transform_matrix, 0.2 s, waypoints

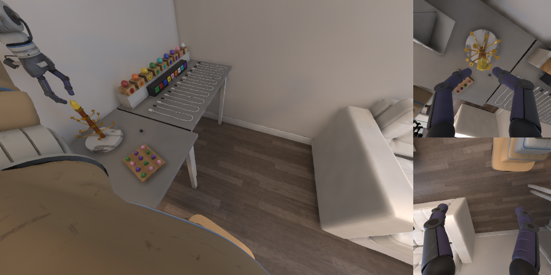R 340 -374 302, 0 0 -100, 0 100 0, 126, tips 0 -74 146, 0 74 147. L 194 751 278, 0 0 -100, 77 64 0, 39, tips 0 28 146, 0 -28 147. Base. Head 32 50. Camera 87 43 586, 54 34 -77, 53 -85 0
right matrix: -1.000 0.000 -0.002 0.340 0.000 1.000 0.000 -0.374 0.002 0.000 -1.000 0.302; gripper: 0.126; thumb: 0.000 -0.074 0.146; index: 0.000 0.074 0.147
left matrix: -0.641 0.768 0.000 0.194 0.768 0.641 0.005 0.751 0.004 0.003 -1.000 0.278; gripper: 0.039; thumb: 0.000 0.028 0.146; index: 0.000 -0.028 0.147
base: 0.000 0.000 0.000
head: 0.559 0.873

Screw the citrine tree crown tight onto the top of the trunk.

right matrix: -1.000 0.000 -0.002 0.339 0.000 1.000 0.001 -0.375 0.002 0.001 -1.000 0.302
left matrix: -0.642 0.767 -0.001 0.194 0.767 0.642 0.004 0.751 0.004 0.002 -1.000 0.269
head: 0.557 0.873
